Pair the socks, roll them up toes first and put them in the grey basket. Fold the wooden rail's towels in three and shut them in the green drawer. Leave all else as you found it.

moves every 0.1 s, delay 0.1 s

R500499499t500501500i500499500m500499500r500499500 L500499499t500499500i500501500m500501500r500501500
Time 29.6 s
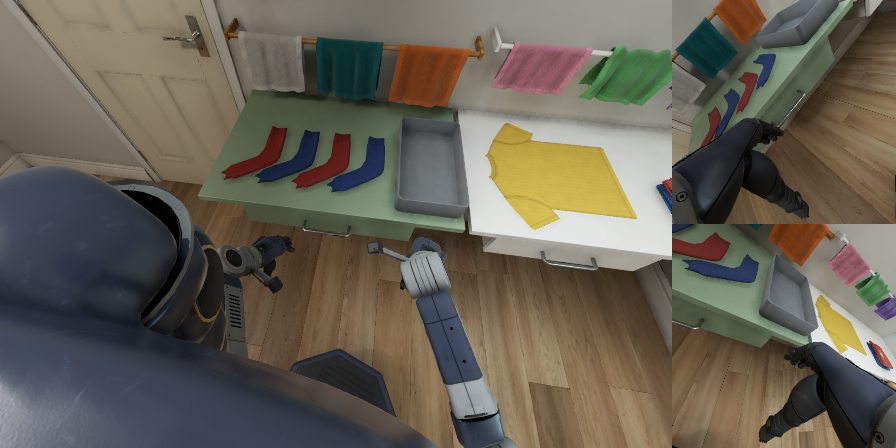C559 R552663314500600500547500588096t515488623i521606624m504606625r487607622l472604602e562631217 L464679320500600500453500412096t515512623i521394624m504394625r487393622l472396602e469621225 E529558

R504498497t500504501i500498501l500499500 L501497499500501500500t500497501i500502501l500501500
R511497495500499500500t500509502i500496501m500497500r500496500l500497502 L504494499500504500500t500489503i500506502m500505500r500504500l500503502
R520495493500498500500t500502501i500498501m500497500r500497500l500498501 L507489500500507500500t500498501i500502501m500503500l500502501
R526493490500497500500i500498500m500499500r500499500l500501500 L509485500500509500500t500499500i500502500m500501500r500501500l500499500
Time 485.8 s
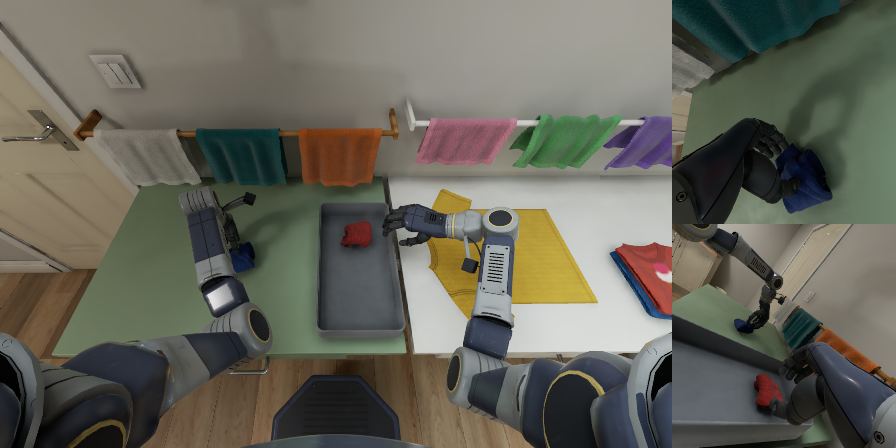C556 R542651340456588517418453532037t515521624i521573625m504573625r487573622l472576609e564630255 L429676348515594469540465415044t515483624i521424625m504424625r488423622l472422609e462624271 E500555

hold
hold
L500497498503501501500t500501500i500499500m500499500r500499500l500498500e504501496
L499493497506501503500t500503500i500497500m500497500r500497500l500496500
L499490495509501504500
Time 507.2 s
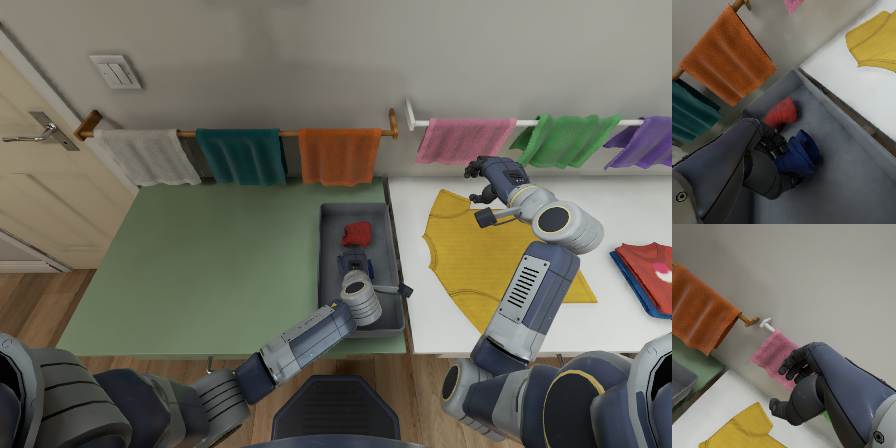C556 R581616353494586550491450586037t515521624i521573625m504573625r487573622l472576609e561631250 L518679327499598518505518402033t515478624i521429625m504430625r488430622l473428609e455632245 E500555

L500498497502500500500t500504500i500495500m500494500r500494500l500494500
L500498497503500500500
L499497497t500505500i500495500m500494500r500494500l500494500
L499495497501500500500
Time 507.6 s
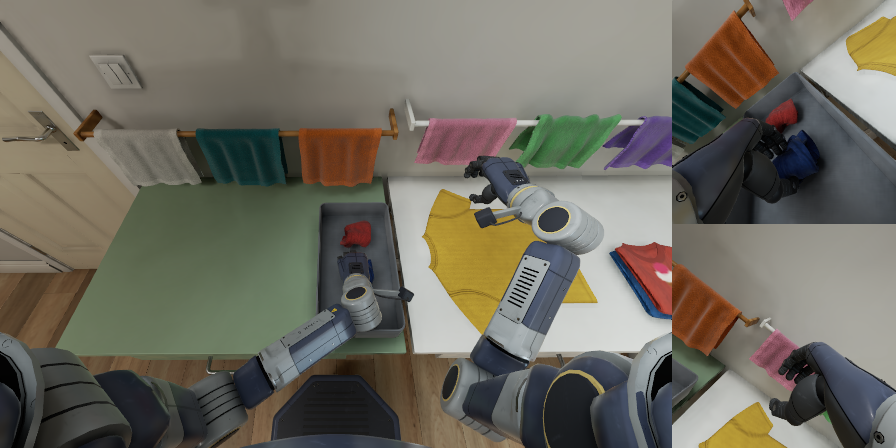C556 R581616353494586550491450586037t515521624i521573625m504573625r487573622l472576609e561631250 L519679326500598521505521402043t515482624i521424625m504424625r488424622l473422609e454632244 E500555

L499492497t500505500i500495500m500495500r500494500l500495500
L500490497501500500500m500497500r500497500
L500488498502500500500t500505500i500495500m500495500r500495500l500495500
L499487499i500497500m500497500r500497500l500497500
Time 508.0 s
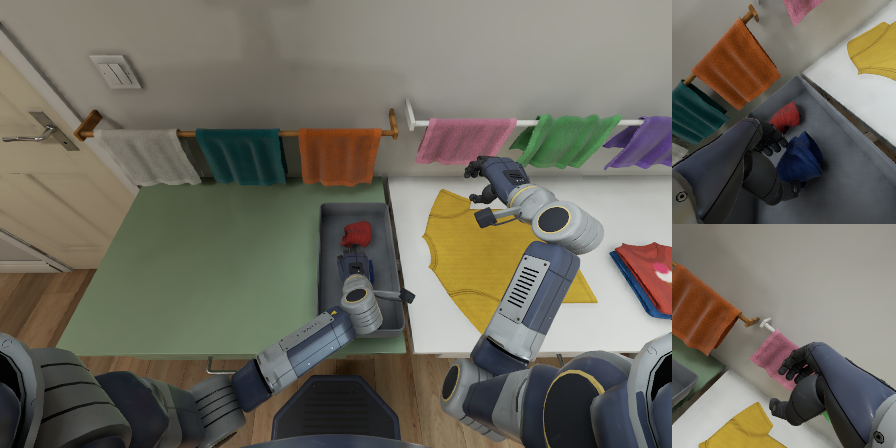C556 R581616353494586550491450586037t515521624i521573625m504573625r487573622l472576609e561631250 L519675325500597523505523403054t514488624i521419625m504419625r487418622l473416609e454632243 E500555

L499485499503500500500r500498500
L499484499504500500500t501499500i500501500m500501500r500501500l500501500
L499482499505500500500r500501500
L499479500505500501500i500501500m500500501r500502500l500502500
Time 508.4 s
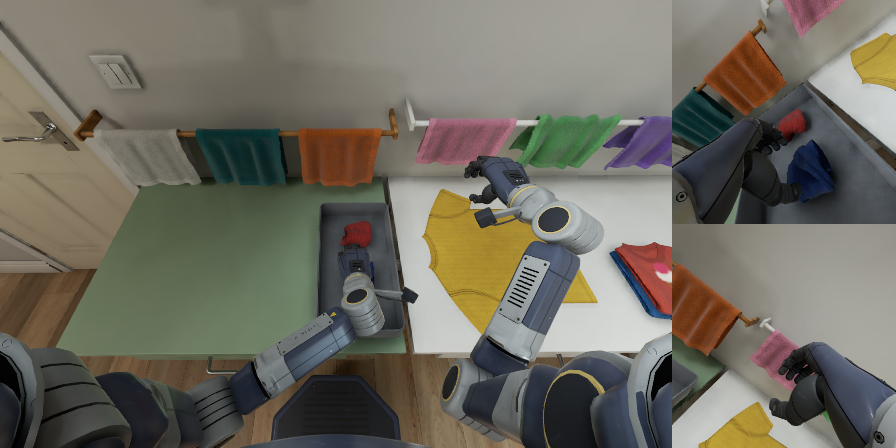C556 R581616353494586550491450586037t515521624i521573625m504573625r487573622l472576609e561631250 L519669325499596527505527404059t515490624i521416625m504416625r487416622l472414609e453632243 E500555

L499478501505500500500t500499500i500501500m500501500r500501500l500501500
L500478501504500500500r500501500l500501500
L499482500503500500500t500495500i500503500m500502499
L499486500503500500500t500499500i500501500m500501500
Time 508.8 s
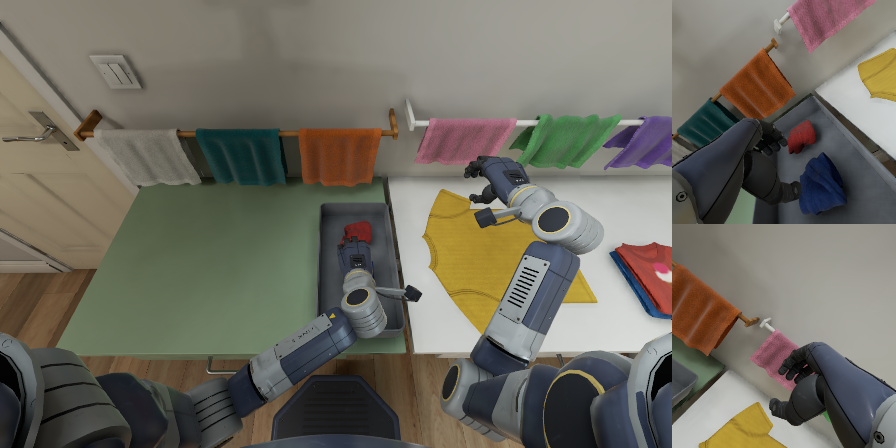C556 R581616353494586550491450586037t515521624i521573625m504573625r487573622l472576609e561631251 L518659326499594534505534406056t515489624i521418625m504418625r487417622l472416609e453632243 E500555

L499493500
hold
hold
hold
hold
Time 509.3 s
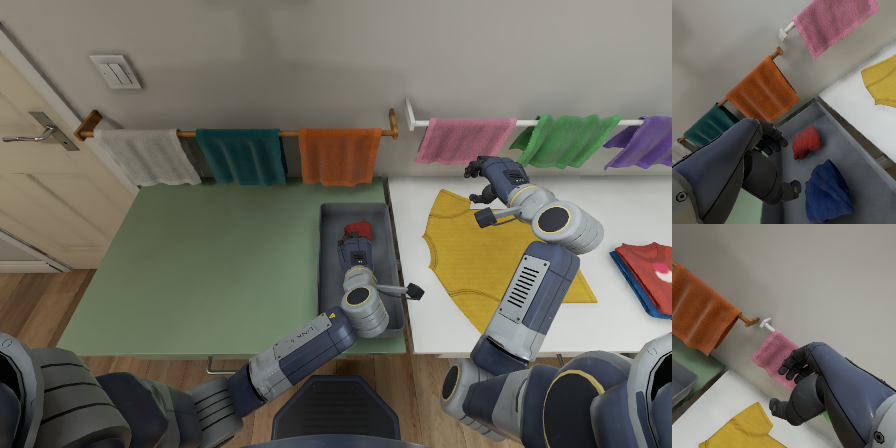C556 R581616353494586550491450586037t515521624i521573625m504573625r487573622l472576609e561631250 L518656327499593536505536407054t515488624i521419625m504418625r487418622l472416609e453632243 E500555

hold
R498499499 L496494501501500499500t500499500i500501500m500501500r500501500l500501500
R496498500t500501500l500499500 L491489504502501499500t500497500i500503500m500503500r500504500l500503500
R493498500501500501500i500499500 L487484507503502498500t500494500m500502500
R491497501502500502500i500501500r500499500 L484481509504502497500t500497500i500503500m500503500l500502500
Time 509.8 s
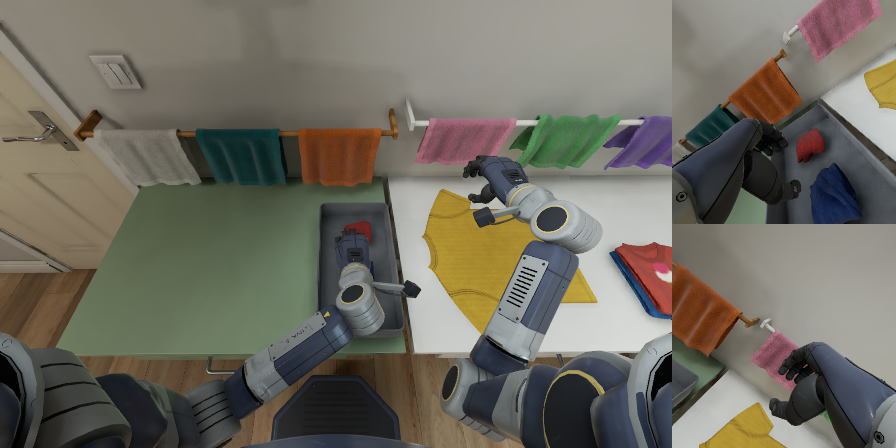C556 R580616353494586550491449586036t515521624i521573625m504573625r487573622l472575609e561631250 L515652329501592538504538408049t515485624i521421625m504420625r488421622l472419609e452632241 E500555

R489497502502500502500t500505499i500498500m500499500l500499500 L482478511504502497500t500495500i500503500r500503500l500503500
R487497503502500502500t500501500m500498500r500498500l500498500 L481477513505502497500t501486498i500508499m500505499r500505500l500506500
R486498505502500502500t500504500m500499500 L481477515505502497500t500496500i500505500m500505500r500505500l500504500
R486498505502500502500t500499500i500498500m500498500 L482477515505503497500t500495499i500503500m500503500r500506500l500506500
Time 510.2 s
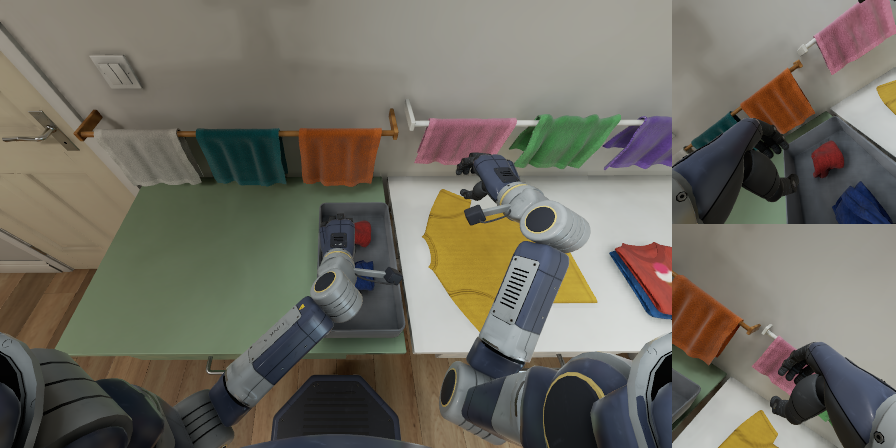C556 R575615355491584553493446584032t515524624i521571625m504571625r487571622l472573609e560632249 L508642335506589544503544410033t516475624i521428625m504425625r488425622l472424609e450632237 E500555

R485497505502500503500t500503500m500499500r500499500 L483478516505503497500t501487497i500508499m500505499
R483496506502500503500t500501500i500498500m500498500r500498500l500498500 L483479516505502497500t499499500i500504500m500505500r500504500l500504500
R481496507502499502500t500504500m500499500 L483478517505502497500t499503501
R480496508503499503500t500501500i500497500m500497500r500497500l500497500 L483479518506502498500t499502501m500500501r500503500l500503500
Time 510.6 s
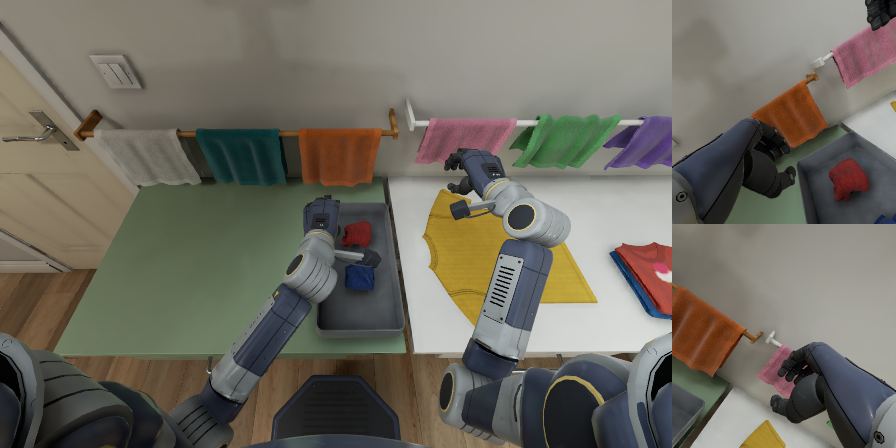C556 R567614358487582555494444583028t515526624i521569625m504569625r487570622l472572609e560632249 L501633343512586550501550414026t515472623i521432625m504430625r488430622l472428609e450632236 E500555

R477496509504499503500t500505499m500499500 L483479519506501498500t501489497i500505499m500501499
R475496510504499503500t500501500i500498500m500497500r500497500l500497500 L483478519505501497500t500501500i500499500m500501500r500503500l500503500
R472495512503499503500t500503500i500499500m500499500 L484478520505502497500t500496499i500503499m500503499
R471495514503499503500t501509498i500495499m500497499r500497500l500497500 L485480521506502498500t499505502i500500501m500502501r500503500l500503500
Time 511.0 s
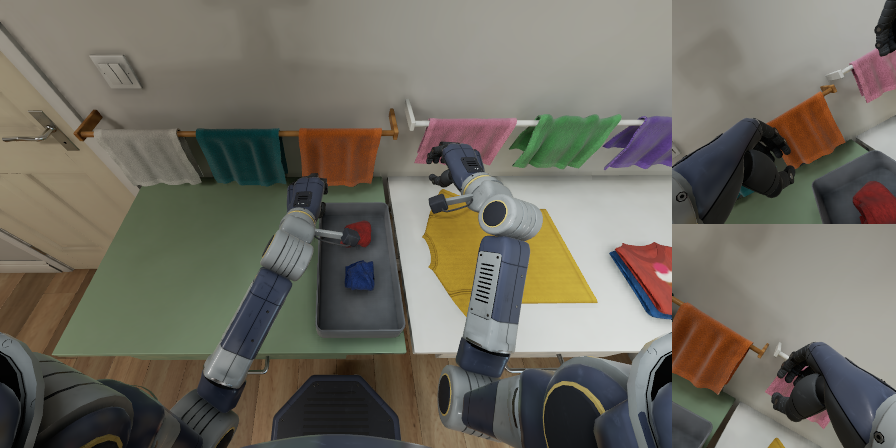C556 R556612364483579559496440580022t515529624i521566625m504567625r487566622l472568609e559631250 L494623352517581556501557418022t515469623i521433624m504432625r488434622l472431609e452632240 E500555

R471496515504499503500t500501500i500499500m500499500r500498500 L485481523506502498500t500501502i500502501m500504501
R472496515504499503500t500506498i500496499m500497499r500497500l501497500 L486482524505502497500t500501502i500502501m500504501r500503500l500503500
R473495516504499503500t499497502i500499501m500498501 L487484524505501497500t500499500i500501500m500501500
R475496517504499503500t500501500i500499500m500500501 L490486524506501498500t501490498i500506499m500503499
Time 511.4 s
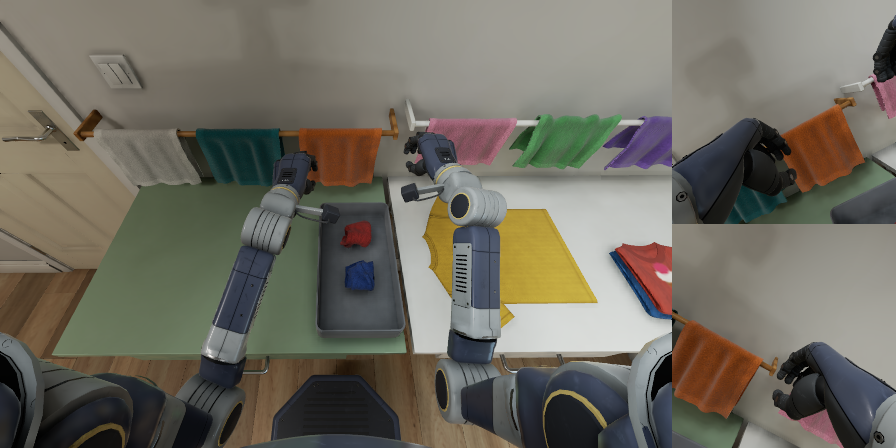C556 R544610371478575563498435576014t515535623i521563625m504564625r487563622l473565609e558631254 L488615363521575562501563423019t515470625i521436625m504436626r488437622l472435609e454632247 E500555

R477497517503499503500t501508498i500495499m500498500 L492488525505501498500t500497499i500501499m500501499
R479498518503499502500t500501500i500499500m500499500 L494490526504501499500t500494498i500503499m500503499
R481498520t500506498i500496499m500497499 L495491528503500500500t499504501i500498501m500499501
R483498521502500500500t499493502i500502501m500499500 L496492529503500500500t500499500i500501500m500500501
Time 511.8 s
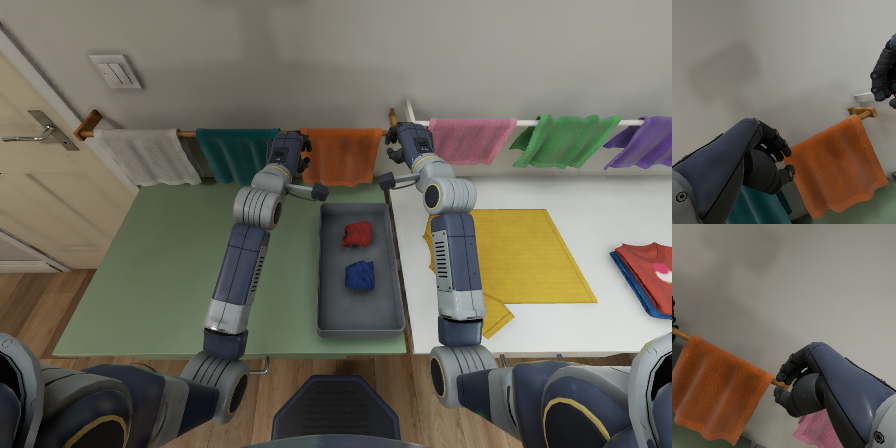C556 R534609380475571565499432574009t516537623i521560625m504563625r487563622l473565609e557629260 L485611375523571566501568427011t515464623i521438625m504437625r488437622l472435609e454630256 E500555

R484498521503500500500 L497493528t501494499i500503500m500501500
R486498520 L498495526502500500500t500503501i500500501m500501500
R490498516502500500500 L498496521i500499501
R493499511 L499498515
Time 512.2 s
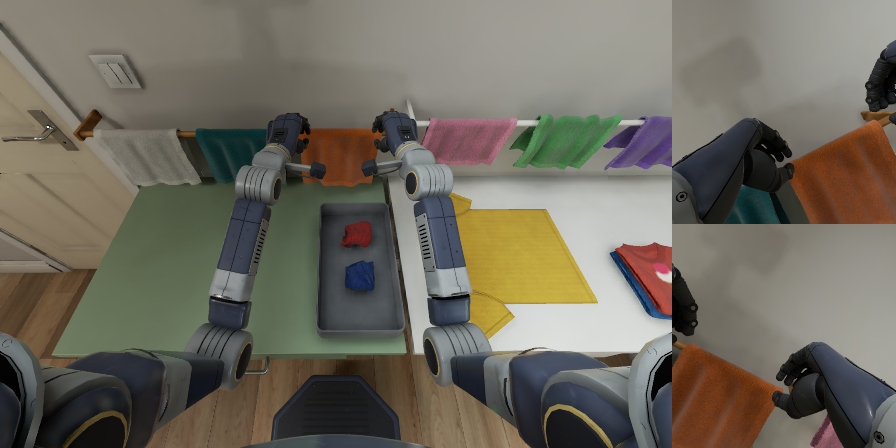C556 R528609388475570567498430572015t515532624i521562625m504562625r487563622l473565609e555627266 L484609386523570568501570428011t515464624i521439626m504438625r488437622l472435609e455627264 E500555

R497499505 L500498507501500499500
hold
hold
hold
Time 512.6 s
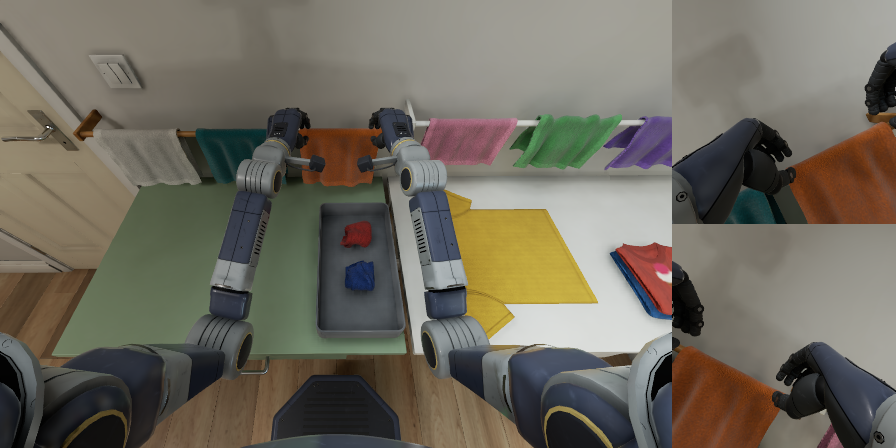C556 R527609390475569568498430571015t515532624i521562625m504562625r487563622l473565609e555626268 L484608390523569569501570429016t515469624i521438626m504438625r488437622l472435609e455626267 E500555

R500499499
hold
hold
L501499498
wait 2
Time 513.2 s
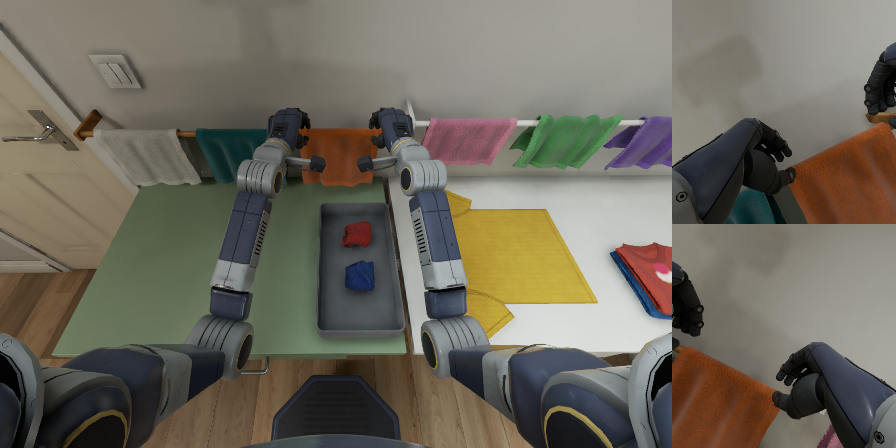C556 R527609390475569568498430571015t515532624i521562625m504562625r487563622l473565609e555626268 L484608389523569569501571429016t515469625i521438626m504438625r488437622l472435609e455626267 E500555

hold
R500499503 L500499503
R499499507501501500500 L500499507501499501500
R499499511 L500499511
R499499513501501499500 L500499514
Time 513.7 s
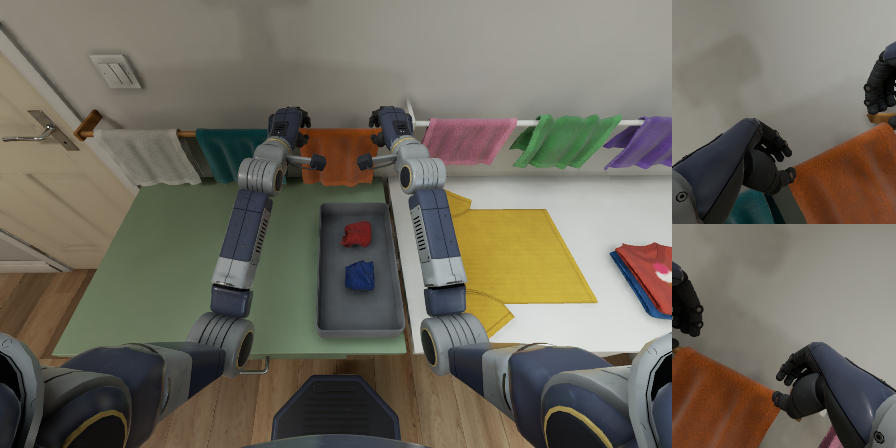C556 R527608392475569568499429571015t515532624i521562625m504562625r487563622l473565609e554625270 L484608391523569569501571429016t515469625i521438626m504438625r488437622l472435609e455625269 E500555

R499499515 L499499516501499501500
R498499516 L500499517
R498498517501501499500 L500499517501499501500
R499498517 L500499517501499501500
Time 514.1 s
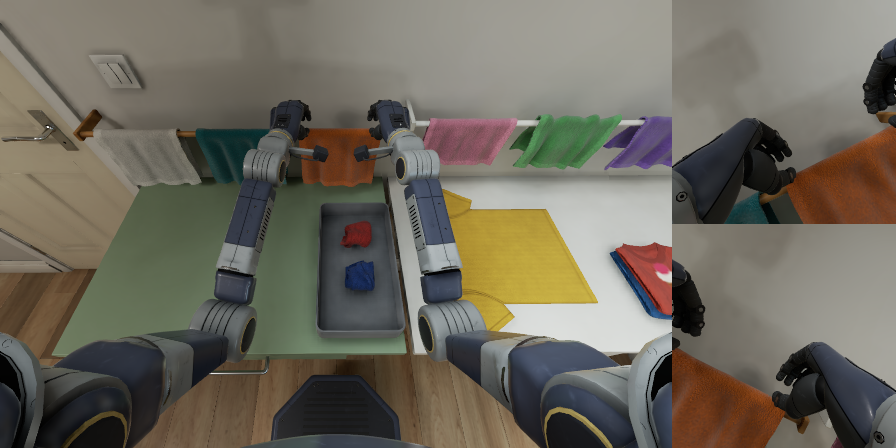C556 R526608399476568569499429570015t515532624i521562625m504562625r487563622l473565609e553622275 L484608399521568570501571430016t515469625i521438626m504438625r488437622l472435609e456622274 E500555

R499499517 L500500517
R500500518 L499499518
R501501520501501500500 L499500520500499501500
R501501521 L500501521
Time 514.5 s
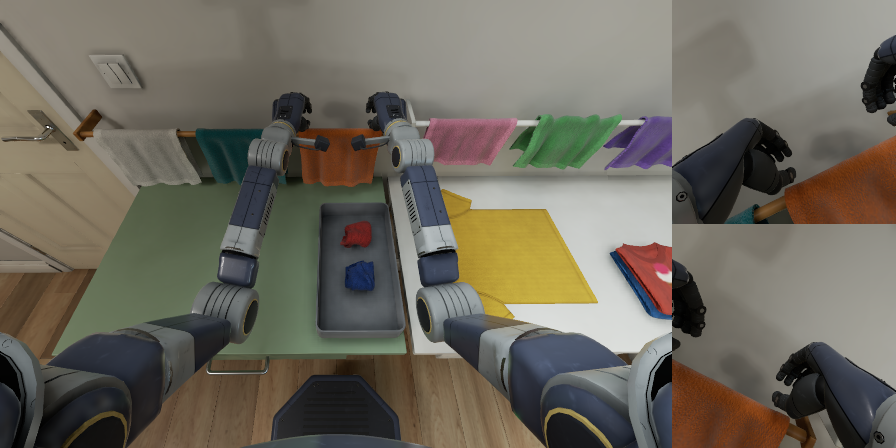C556 R526608408478568570499428570015t515532624i521562625m504562625r487563622l473565609e553618282 L483608407520568571501572431016t515469625i521438626m504438625r488437622l472435609e457618280 E500555

R500502515 L501502515
R500503509 L499503509
R499505503 L499505503
R499505499 L500506499
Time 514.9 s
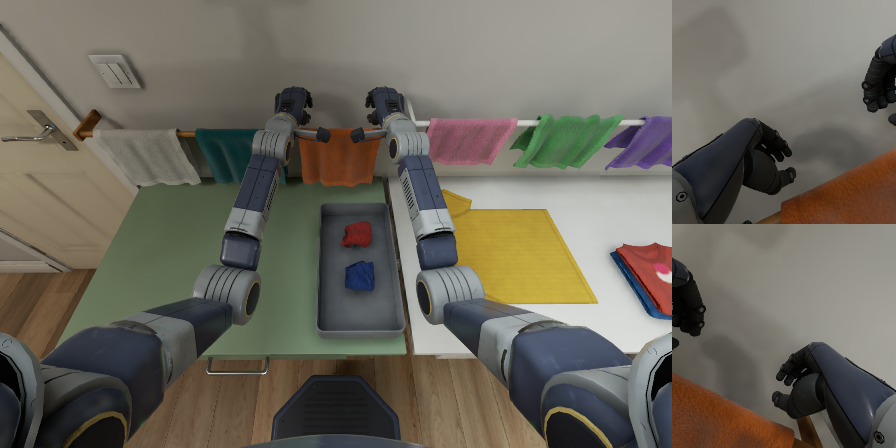C556 R526610415478568570500428569015t515532624i521562625m504562625r487563622l473565609e552614287 L483610414519568571501572430016t515469625i521438626m504438625r488437622l472435609e458614286 E500555

R500505498 L500505498
R500501498
hold
hold
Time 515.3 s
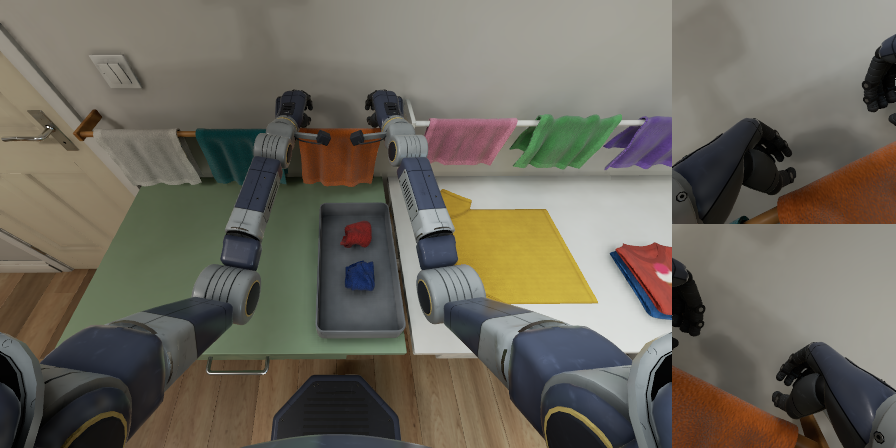C556 R526612415478568570500428569015t515532624i521562625m504562625r487563622l473565609e553614287 L483612415519568571501572431016t515469625i521438626m504438625r488437622l472435609e458614286 E500555

hold
hold
L500498498
R500499498 L500498498
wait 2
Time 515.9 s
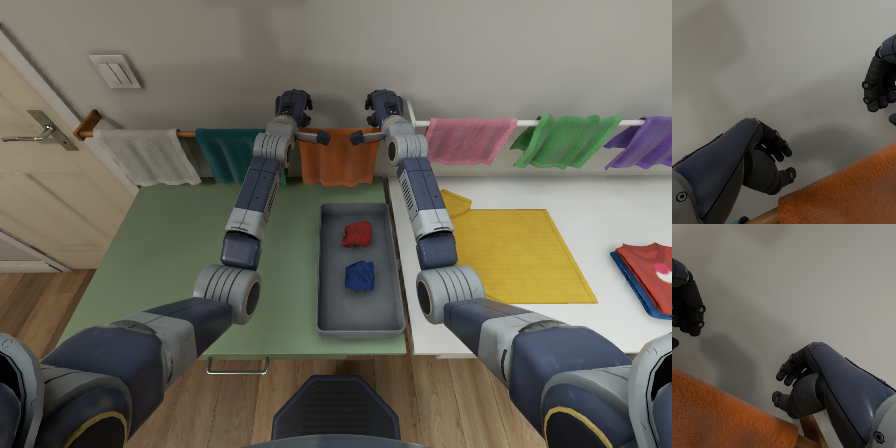C556 R526612415478568570500428569015t515532624i521562625m504562625r487563622l473565609e553614287 L483612415519568571501572431016t515469625i521438626m504438625r488437622l472435609e458614286 E500555

hold
R500500498
R499501498 L500501498
R499502499 L500503498
R499502499 L501503499
L501503499
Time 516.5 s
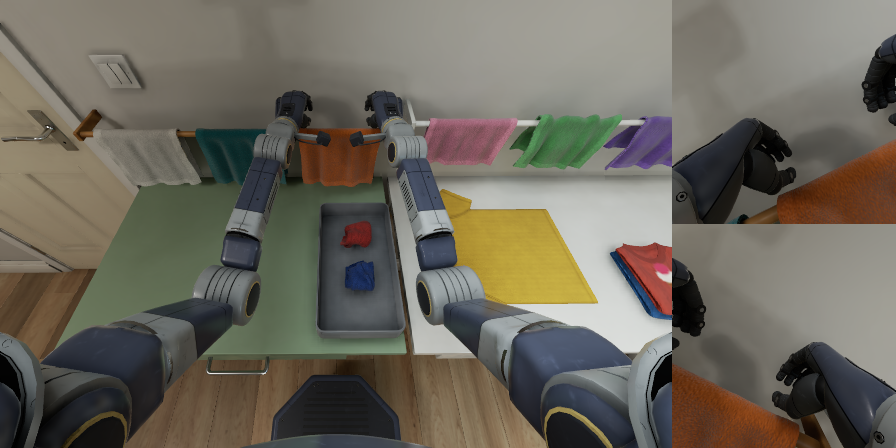C556 R526613415478568570500428569015t515532624i521562625m504562625r487563622l473565609e552614286 L483613414519568571501572430016t515469625i521438626m504438625r488437622l472435609e458614285 E500555

R500501498 L501502499
R500502497 L500503497
R499502495 L500503495
R499502493 L501503493
